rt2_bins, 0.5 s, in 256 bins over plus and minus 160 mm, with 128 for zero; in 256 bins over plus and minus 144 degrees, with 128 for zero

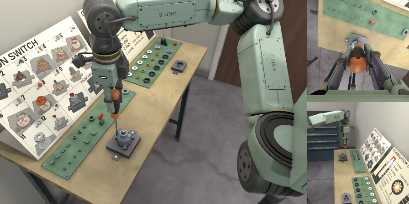R 639 -26 1013, 1 0 -100, 29 -96 1, 30. Base. Camera 359 332 1457, 28 -65 -71, -90 -43 4

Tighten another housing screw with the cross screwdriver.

0 128 127 129 128 128 136 210 128 128 128
